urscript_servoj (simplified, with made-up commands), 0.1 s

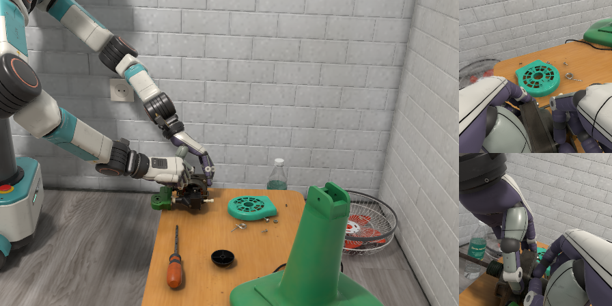R joints 46 71 -70 103 120 31 -25, 569 -319 331, 43 34 -83, 90 -18 39, 0, tips 17 39 104, 20 54 102, 7 32 76, -8 29 68, -16 30 59. L joints 78 -11 -89 59 23 -44 90, 597 -305 331, -14 -45 -88, -98 16 7, 73, tips 13 -9 123, 21 -98 121, 4 -96 123, -12 -95 120, -28 -91 104. Torso joints 7. Camera 435 -1469 951, 20 89 -41, 98 -20 4
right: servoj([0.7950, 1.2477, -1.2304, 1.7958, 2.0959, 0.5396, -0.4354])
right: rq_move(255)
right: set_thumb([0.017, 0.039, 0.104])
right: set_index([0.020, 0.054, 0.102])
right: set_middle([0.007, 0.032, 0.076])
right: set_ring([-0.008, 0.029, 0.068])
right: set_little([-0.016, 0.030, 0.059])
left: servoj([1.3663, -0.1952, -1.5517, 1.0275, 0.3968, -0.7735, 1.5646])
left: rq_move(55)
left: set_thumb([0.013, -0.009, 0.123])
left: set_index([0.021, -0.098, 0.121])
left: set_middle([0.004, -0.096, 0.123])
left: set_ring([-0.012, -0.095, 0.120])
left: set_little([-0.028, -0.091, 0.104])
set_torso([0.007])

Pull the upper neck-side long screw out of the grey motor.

right: servoj([0.7444, 1.2159, -1.2142, 1.7582, 1.9162, 0.6349, -0.3310])
right: set_thumb([0.020, 0.049, 0.097])
right: set_index([0.022, 0.047, 0.098])
right: set_middle([0.007, 0.031, 0.072])
right: set_ring([-0.008, 0.029, 0.064])
right: set_little([-0.016, 0.030, 0.057])
left: servoj([1.3655, -0.1967, -1.5522, 1.0262, 0.3940, -0.7742, 1.5668])
left: rq_move(96)
left: set_thumb([0.017, -0.054, 0.108])
left: set_index([0.020, -0.072, 0.124])
left: set_middle([0.005, -0.076, 0.122])
left: set_ring([-0.013, -0.088, 0.121])
